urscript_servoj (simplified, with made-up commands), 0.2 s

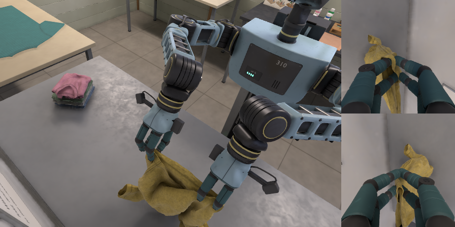R joints 108 14 -94 57 -95 79 43, 671 -90 318, 47 0 -88, -88 0 -47, 0, tips 19 -1 129, 19 6 133, -19 5 133, -19 -7 131. L joints 109 15 -95 58 -94 79 43, 670 97 318, 47 0 -88, 88 0 47, 0, tips 19 -2 128, 19 -11 133, -19 -4 131, -19 7 130. Torso joints 679. Base. Camera 883 108 787, -56 -38 -74, -64 77 9
right: servoj([1.8894, 0.2421, -1.6379, 0.9861, -1.6548, 1.3858, 0.7551])
right: rq_move(255)
right: set_thumb([0.019, -0.001, 0.129])
right: set_index([0.019, 0.006, 0.133])
right: set_middle([-0.019, 0.005, 0.133])
right: set_ring([-0.019, -0.007, 0.131])
left: servoj([1.9046, 0.2684, -1.6658, 1.0153, -1.6328, 1.3733, 0.7584])
left: rq_move(255)
left: set_thumb([0.019, -0.002, 0.128])
left: set_index([0.019, -0.011, 0.133])
left: set_middle([-0.019, -0.004, 0.131])
left: set_ring([-0.019, 0.007, 0.130])
set_torso([0.679])
set_base([0.000, 0.000, 0.0000])

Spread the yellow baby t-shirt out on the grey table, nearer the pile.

right: servoj([1.8833, 0.3419, -1.6530, 1.1997, -1.6768, 1.3783, 0.8723])
right: set_thumb([0.018, 0.034, 0.097])
right: set_index([0.019, -0.045, 0.069])
right: set_middle([-0.019, -0.046, 0.069])
right: set_ring([-0.019, 0.042, 0.074])
left: servoj([1.9012, 0.3646, -1.6817, 1.2230, -1.6564, 1.3620, 0.8735])
left: set_thumb([0.018, -0.035, 0.097])
left: set_index([0.019, 0.042, 0.072])
left: set_middle([-0.019, 0.043, 0.073])
left: set_ring([-0.019, -0.039, 0.078])
set_base([0.000, 0.000, -0.0001])
